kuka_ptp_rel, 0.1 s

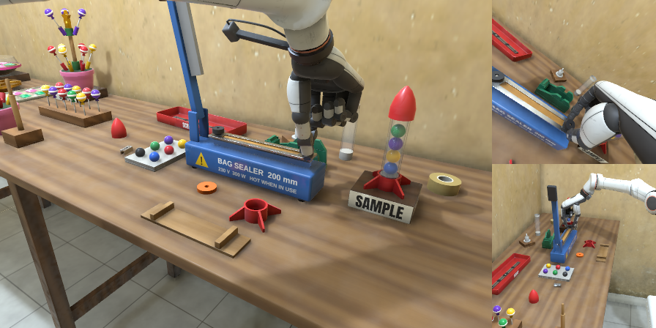R joints 43 28 68 9 67 -68, 642 -407 105, 0 0 -100, 100 -5 0, 7, tips 14 45 177, 28 84 179, 10 63 99, -14 58 89, -31 58 80. Torso joints 262. Base. Camera 59 -600 344, 79 45 -42, 49 -87 0

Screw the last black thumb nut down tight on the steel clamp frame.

GRIP(0.4)
